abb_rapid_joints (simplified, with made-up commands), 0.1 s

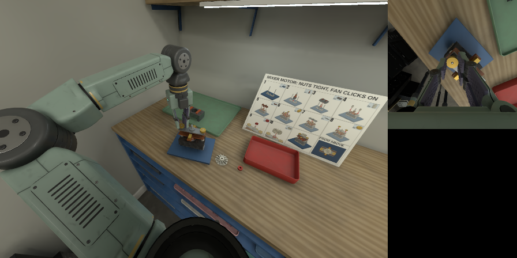R joints -69 113 74 106 63 98 -71, 658 79 1002, 0 0 -100, 48 -88 0, 22. Torso joints 613. Base. Head 3 42. Camera 239 4 1349, 74 4 -67, 5 -100 0
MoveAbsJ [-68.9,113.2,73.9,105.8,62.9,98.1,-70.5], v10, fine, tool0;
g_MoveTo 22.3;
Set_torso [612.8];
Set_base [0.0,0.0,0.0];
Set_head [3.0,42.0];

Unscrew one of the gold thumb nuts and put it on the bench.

MoveAbsJ [-69.2,113.6,74.1,105.7,62.6,97.7,-99.7], v20, fine, tool0;
g_MoveTo 13.3;
Set_base [-0.1,0.0,0.0];
